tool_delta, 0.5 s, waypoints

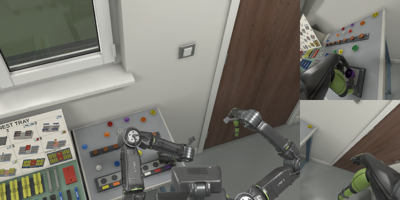R 416 1368 932, 0 100 0, -8 0 100, 96, tips 15 -12 123, 21 106 124, 4 106 125, -13 107 122, -28 104 102. L 90 1588 853, -3 100 2, 87 3 -50, 14, tips 17 -26 107, 18 -66 108, 6 -44 66, -10 -42 59, -21 -41 53. Base. Camera 2406, 0 78 62, 100 0 0

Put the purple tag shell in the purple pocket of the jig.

R500500500 L500501502500500500496t500499499i500504499m500500500r500500500l501500501 B500500500
